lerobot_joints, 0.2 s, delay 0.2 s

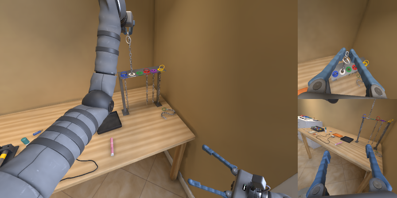R joints -21 38 0 133 112 -50 113, 381 -121 219, 45 88 -12, 86 -39 33, 124. L joints 78 2 -4 73 142 105 -26, 815 274 604, 90 14 -42, 15 -99 0, 12. Camera 106 17 702, 79 16 -59, 20 -98 0
{"right_j1.pos": -21.4, "right_j2.pos": 37.8, "right_j3.pos": 0.2, "right_j4.pos": 133.2, "right_j5.pos": 112.0, "right_j6.pos": -49.7, "right_j7.pos": 113.3, "right_grip.pos": 100, "left_j1.pos": 78.5, "left_j2.pos": 2.4, "left_j3.pos": -3.7, "left_j4.pos": 72.9, "left_j5.pos": 142.1, "left_j6.pos": 105.2, "left_j7.pos": -26.2, "left_grip.pos": 9}

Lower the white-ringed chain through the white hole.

{"right_j1.pos": -21.4, "right_j2.pos": 37.8, "right_j3.pos": 0.2, "right_j4.pos": 133.3, "right_j5.pos": 111.9, "right_j6.pos": -49.7, "right_j7.pos": 113.4, "right_grip.pos": 100, "left_j1.pos": 72.6, "left_j2.pos": 3.8, "left_j3.pos": -5.3, "left_j4.pos": 72.8, "left_j5.pos": 142.0, "left_j6.pos": 111.1, "left_j7.pos": -27.3, "left_grip.pos": 1}
